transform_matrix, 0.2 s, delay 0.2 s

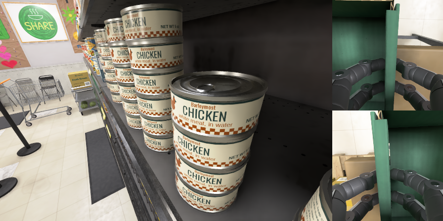R 592 -142 21, 0 0 -100, 2 100 0, 6, tips 18 -12 144, 18 10 144, -18 11 144, -18 -11 144. L 592 96 33, 0 0 -100, 0 100 0, 6, tips 18 12 143, 18 -9 142, -18 -9 142, -18 12 143. Base. Camera -3940 999 778, 78 -43 -46, -51 -86 -7
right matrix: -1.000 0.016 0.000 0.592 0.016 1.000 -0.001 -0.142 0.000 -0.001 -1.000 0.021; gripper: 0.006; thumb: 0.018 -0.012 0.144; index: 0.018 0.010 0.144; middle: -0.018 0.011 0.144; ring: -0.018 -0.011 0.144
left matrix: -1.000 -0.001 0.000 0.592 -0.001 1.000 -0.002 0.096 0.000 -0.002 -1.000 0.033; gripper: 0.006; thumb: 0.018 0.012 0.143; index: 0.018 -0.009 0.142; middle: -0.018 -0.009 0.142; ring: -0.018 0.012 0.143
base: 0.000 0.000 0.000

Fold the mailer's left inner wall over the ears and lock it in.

right matrix: -1.000 0.018 -0.001 0.592 0.018 1.000 0.000 -0.142 0.001 0.000 -1.000 0.019; gripper: 0.000; thumb: 0.018 -0.008 0.142; index: 0.018 0.007 0.143; middle: -0.018 0.004 0.142; ring: -0.018 -0.005 0.142
left matrix: -1.000 0.001 -0.001 0.591 0.001 1.000 -0.004 0.095 0.001 -0.004 -1.000 0.023; gripper: 0.004; thumb: 0.018 0.013 0.143; index: 0.018 -0.008 0.142; middle: -0.018 -0.010 0.143; ring: -0.018 0.008 0.142
